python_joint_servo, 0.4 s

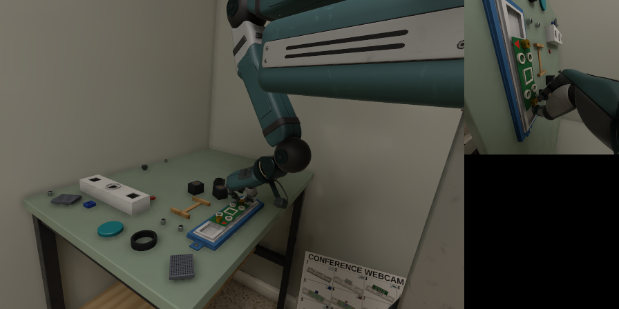R joints -4 84 133 -89 -51, 375 6 840, 41 -44 -80, 74 68 1, 3, tips 14 33 124, 16 60 125, 7 43 74. Torso joints 837. Base. Camera -108 387 1133, 79 -55 -26, -55 -83 8
arm.servo_j([-0.076, 1.472, 2.328, -1.547, -0.886])
arm.gripper.move(0.003)
arm.move_thumb(0.014, 0.033, 0.124)
arm.move_index(0.016, 0.060, 0.125)
arm.move_middle(0.007, 0.043, 0.074)
torso.move(0.837)
base.move(0.000, 0.000, 0.000)

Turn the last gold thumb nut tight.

arm.servo_j([-0.032, 1.330, 2.344, -1.234, -0.412])
arm.gripper.move(0.000)
arm.move_thumb(0.016, 0.045, 0.120)
arm.move_index(0.018, 0.049, 0.121)
arm.move_middle(0.007, 0.043, 0.072)
base.move(0.000, 0.000, 0.001)
